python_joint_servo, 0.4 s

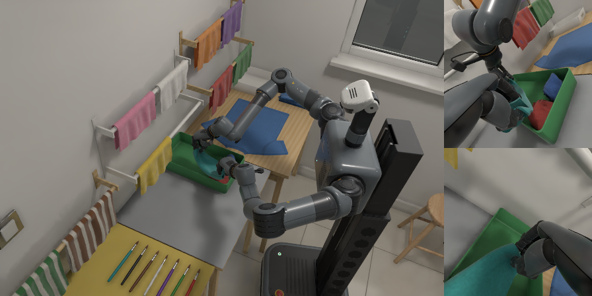R joints 81 66 -97 108 49 -66 102, 637 -219 131, -1 -1 -100, 90 -44 -1, 1, tips 19 41 121, 25 59 125, 6 58 125, -13 53 121. L joints 86 53 -108 118 4 -24 92, 495 -84 145, 17 -25 -95, -55 78 -30, 2, tips 15 -43 121, 25 -60 125, 6 -62 126, -13 -56 122. Torso joints 617. Base. Camera 465 1039 1346, 4 -73 -68, -99 -12 7
right.servo_j([1.420, 1.154, -1.702, 1.889, 0.853, -1.155, 1.773])
right.gripper.move(0.001)
right.move_thumb(0.019, 0.041, 0.121)
right.move_index(0.025, 0.059, 0.125)
right.move_middle(0.006, 0.058, 0.125)
right.move_ring(-0.013, 0.053, 0.121)
left.servo_j([1.508, 0.924, -1.877, 2.066, 0.075, -0.420, 1.611])
left.gripper.move(0.002)
left.move_thumb(0.015, -0.043, 0.121)
left.move_index(0.025, -0.060, 0.125)
left.move_middle(0.006, -0.062, 0.126)
left.move_ring(-0.013, -0.056, 0.122)
torso.move(0.617)
base.move(0.000, 0.000, 0.000)

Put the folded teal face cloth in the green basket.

right.servo_j([1.368, 1.230, -1.730, 1.833, 0.802, -0.918, 1.577])
right.gripper.move(0.000)
right.move_thumb(0.021, 0.067, 0.108)
right.move_index(0.023, 0.040, 0.116)
right.move_middle(0.006, 0.048, 0.120)
left.servo_j([1.497, 0.655, -1.832, 2.003, 0.100, -0.777, 1.755])
left.gripper.move(0.000)
left.move_thumb(0.021, -0.066, 0.109)
left.move_index(0.023, -0.041, 0.117)
left.move_middle(0.006, -0.049, 0.120)
left.move_ring(-0.013, -0.053, 0.121)
torso.move(0.622)
